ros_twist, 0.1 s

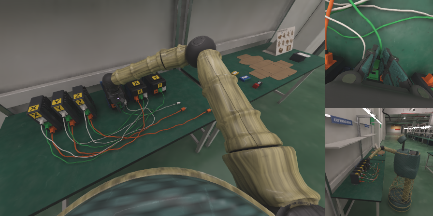R 730 197 71, 3 0 -100, -34 94 -1, 15. Base. Head -8 47. Camera 129 -11 678, 68 -9 -73, -14 -99 0

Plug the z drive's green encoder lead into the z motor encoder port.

twist: {linear: {x: 0.021, y: 0.007, z: 0.001}, angular: {x: 0.00, y: 0.00, z: 0.00}}
gripper: {position: 0.000}
cmd_vel: {linear: {x: 0.000, y: 0.000}, angular: {z: 0.00}}
head: {pan: 0.00, tilt: 0.00}
